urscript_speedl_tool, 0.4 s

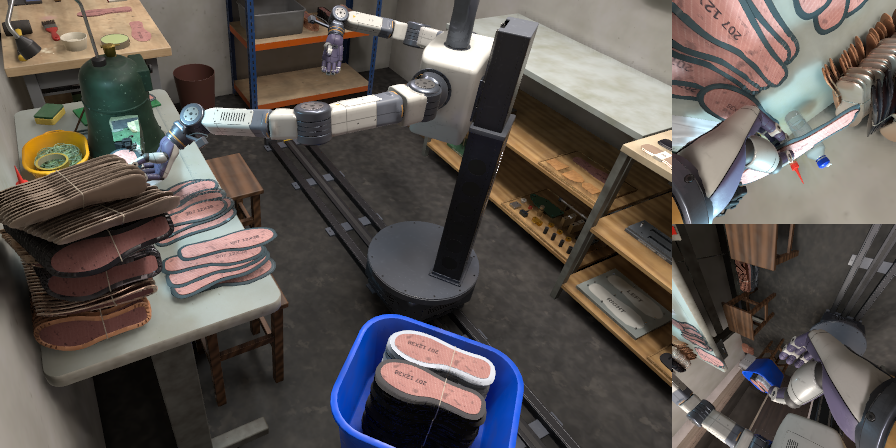R 16 792 1842, -3 -2 -100, -14 99 -2, 46, tips 15 16 125, 21 77 126, 4 77 126, -13 78 122, -27 80 109. L -488 798 1098, -84 -8 -53, 1 -99 14, 0, tips 14 -36 124, 20 -51 126, 4 -51 124, -12 -48 122, -28 -49 110. Base. Camera 1706, 4 65 76, 100 -6 0

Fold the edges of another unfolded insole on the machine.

speedl(in_tool([0.000, 0.000, 0.000, 0.00, 0.00, 0.00]), a=5) # right
rq_move(133) # right
set_thumb([0.000, 0.000, 0.000]) # right
set_index([0.000, 0.000, 0.000]) # right
set_middle([0.000, 0.000, 0.000]) # right
set_ring([0.000, 0.000, 0.000]) # right
set_little([0.000, 0.000, 0.000]) # right
speedl(in_tool([0.006, -0.002, 0.003, -0.03, -0.31, -0.02]), a=5) # left
rq_move(255) # left
set_thumb([0.000, 0.000, 0.000]) # left
set_index([0.000, 0.000, 0.000]) # left
set_middle([0.000, 0.000, 0.000]) # left
set_ring([0.000, 0.000, 0.000]) # left
set_little([0.000, 0.000, 0.000]) # left
set_base([0.000, 0.000, 0.000])
